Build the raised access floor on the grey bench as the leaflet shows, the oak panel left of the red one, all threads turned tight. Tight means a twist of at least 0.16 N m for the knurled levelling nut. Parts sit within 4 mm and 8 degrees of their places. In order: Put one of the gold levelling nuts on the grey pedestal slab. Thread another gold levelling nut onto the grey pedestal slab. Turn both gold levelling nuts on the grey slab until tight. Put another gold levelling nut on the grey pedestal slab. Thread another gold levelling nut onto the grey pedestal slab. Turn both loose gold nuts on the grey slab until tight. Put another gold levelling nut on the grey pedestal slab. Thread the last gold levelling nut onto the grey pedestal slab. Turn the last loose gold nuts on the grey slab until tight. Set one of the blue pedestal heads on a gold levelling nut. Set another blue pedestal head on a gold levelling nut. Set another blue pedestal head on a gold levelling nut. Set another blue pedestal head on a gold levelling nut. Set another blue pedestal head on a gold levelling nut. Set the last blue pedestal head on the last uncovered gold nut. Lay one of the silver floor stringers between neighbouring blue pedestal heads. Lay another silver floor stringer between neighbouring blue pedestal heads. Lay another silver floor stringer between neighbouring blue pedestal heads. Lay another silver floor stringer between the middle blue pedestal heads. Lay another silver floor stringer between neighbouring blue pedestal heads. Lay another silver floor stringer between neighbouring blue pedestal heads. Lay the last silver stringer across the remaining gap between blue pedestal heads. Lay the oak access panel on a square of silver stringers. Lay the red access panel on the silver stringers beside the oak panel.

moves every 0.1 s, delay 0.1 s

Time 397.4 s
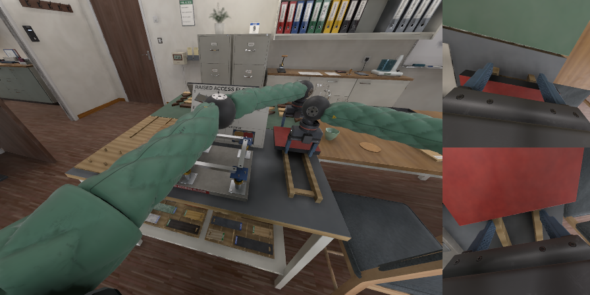C536 R587607382500600500597500476090e673549289 L601606440500600500597500476090e496547366

hold
L499499499
L499499499
hold
R499498499
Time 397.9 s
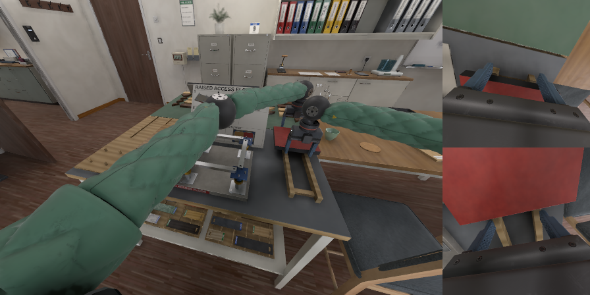C536 R587606382500600500597500476090e673549290 L601606440500600500597500476090e496548366

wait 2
R500498504 L497498493
R502498509 L496498488
R501498510 L495498489
R501498507 L496498491
hold
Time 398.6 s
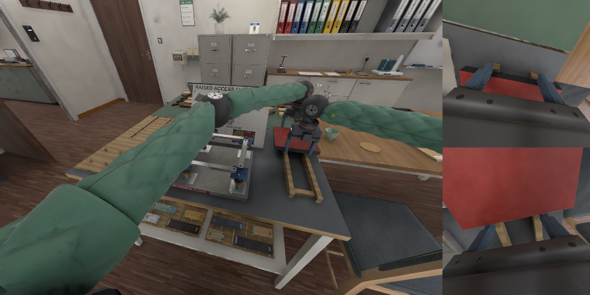C536 R588606384500600499597500476090e672549291 L600606437500600500597500477090e492547368

R502497506 L500497490
R502488506 L500488491499501500500
R501476506 L500476490
R500459504 L498461489e512485494
R498449501 L496451485e509479494
